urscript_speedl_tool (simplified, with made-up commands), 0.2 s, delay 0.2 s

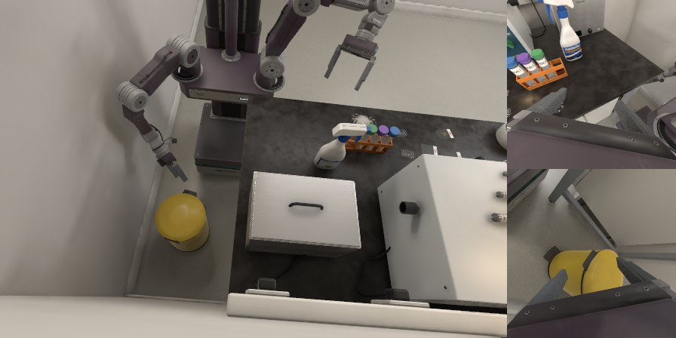R -268 1282 559, 50 71 -51, 51 -71 -48, 110. L 382 713 712, -34 68 -65, -75 22 62, 110. Camera 1716, 7 90 43, 100 -8 0

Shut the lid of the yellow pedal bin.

right: speedl(in_tool([0.000, 0.000, 0.000, 0.00, 0.00, 0.00]), a=5)
right: rq_move(0)
left: speedl(in_tool([0.000, 0.000, 0.000, 0.00, 0.00, 0.00]), a=5)
left: rq_move(0)
